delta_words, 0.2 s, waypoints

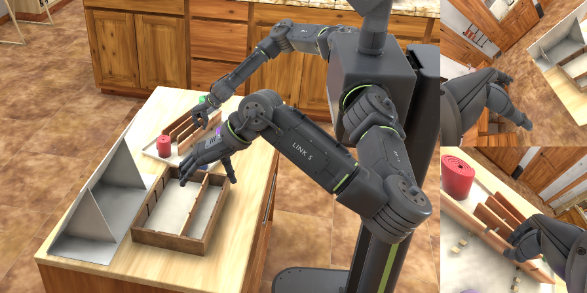R -66 994 1560, 0 100 0, -86 0 51, 12, tips 12 21 105, 18 45 106, 3 46 105, -8 34 55, -18 33 50. L -15 617 771, 0 100 -1, 100 0 -9, 81, tips 13 10 103, 18 -89 104, 3 -90 105, -11 -90 102, -24 -88 86. Base. Camera 1809, 1 57 82, 100 -1 0

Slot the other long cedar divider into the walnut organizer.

R right 2 down 9 near 2 tipaway 0t500500500i500500500m500500501r500500500l500500499 L right 0 B500500500
